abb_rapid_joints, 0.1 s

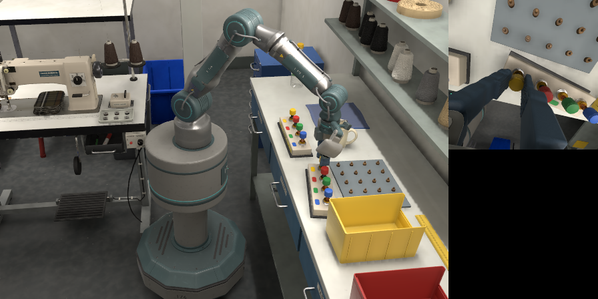R joints 24 27 96 0 57 143, 542 -227 80, 0 1 -100, 21 -98 -1, 23. Torso joints 14. Camera 357 -1580 1025, -10 82 -56, 99 12 0
MoveAbsJ [24.2,27.4,95.8,0.5,56.7,143.3], vmax, fine, tool0;
g_MoveTo 23.1;
Set_torso [14.0];

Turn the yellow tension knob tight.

MoveAbsJ [24.2,27.0,96.3,-0.3,56.7,163.6], vmax, fine, tool0;
g_MoveTo 33.2;
